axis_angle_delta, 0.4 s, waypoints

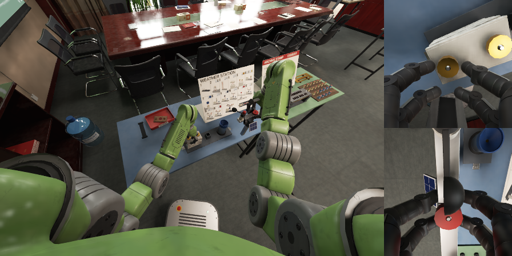R 596 -287 273, -1 0 -100, 86 51 -1, 16, tips 18 -15 145, 18 17 145, -18 17 145, -18 -16 145. L 485 67 116, 0 0 -100, 11 -99 0, 31, tips 18 24 147, 18 -24 147, -18 -16 144, -18 16 144. Base. Camera 106 6 812, 56 6 -83, 10 -99 0

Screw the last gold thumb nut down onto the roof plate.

right position: 0.0 0.0 0.1; gripper: 0.2; thumb: 0.0 3.7 -2.5; index: -0.1 -5.3 -4.7; middle: -0.1 -5.2 -4.2; ring: -0.1 5.1 -4.5
left position: 1.0 -1.4 0.0; rotation: 0.00 0.00 1.00 56.6; gripper: 3.1; thumb: 0.0 0.1 0.0; index: 0.0 0.0 -0.1; middle: 0.0 -0.6 0.2; ring: 0.0 0.7 0.2
base: 0.0 0.0 0.0
